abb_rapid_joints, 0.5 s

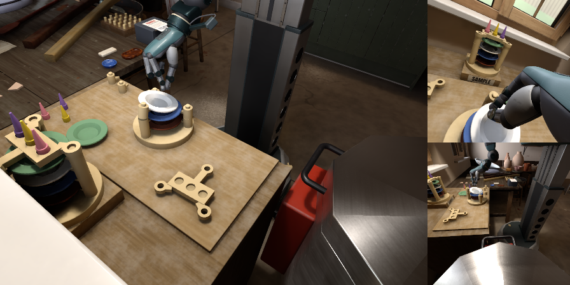R joints 5 66 129 -61 26, 481 -6 890, 22 25 -94, 90 -42 10, 0, tips 15 38 123, 18 49 125, 6 44 68. Torso joints 835. Camera 912 448 1294, -60 -40 -70, -60 80 5
MoveAbsJ [4.7,65.9,129.2,-61.2,25.9], vmax, fine, tool0;
g_MoveTo 0.0;
Set_thumb [14.6,37.9,123.5];
Set_index [18.2,49.0,124.9];
Set_middle [6.0,43.7,68.0];
Set_torso [835.0];

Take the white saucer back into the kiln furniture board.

MoveAbsJ [11.7,72.1,132.7,-79.0,19.2], vmax, fine, tool0;
g_MoveTo 0.4;
Set_thumb [14.6,40.9,122.5];
Set_index [17.4,50.4,125.0];
Set_middle [6.0,43.7,67.9];
